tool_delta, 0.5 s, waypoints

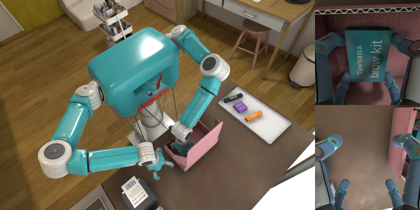R -115 867 252, 12 99 10, 98 -10 -15, 95, tips 0 -55 123, 54 0 123, 0 54 123, -54 0 123. L 2 938 346, 2 100 0, 14 0 99, 82, tips 0 48 124, 46 0 123, 0 -47 123, -47 0 123. Base. Camera 1739, -12 82 55, 99 14 0

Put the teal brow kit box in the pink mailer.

R500500500500500500501t500500500i500500500m500500500r500500500 L500499525501500500498 B500500500
